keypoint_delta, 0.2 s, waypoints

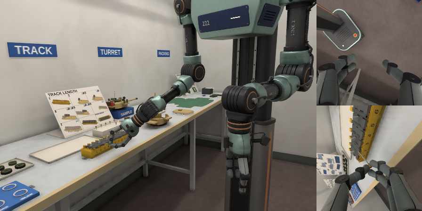R -222 375 995, -75 66 -1, 66 75 -2, 0, tips 0 -7 145, 12 9 147, -12 3 145. L 218 338 585, 4 100 2, -6 2 -100, 62, tips 0 40 146, 12 -39 147, -12 -39 147. Base. Camera 441, 0 20 98, 100 3 0

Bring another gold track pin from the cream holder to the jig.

R499515501501499500501499500t500506497i500491496m500498499 L500500500500500505499500496t500500500i500501500m500500500 B500500500
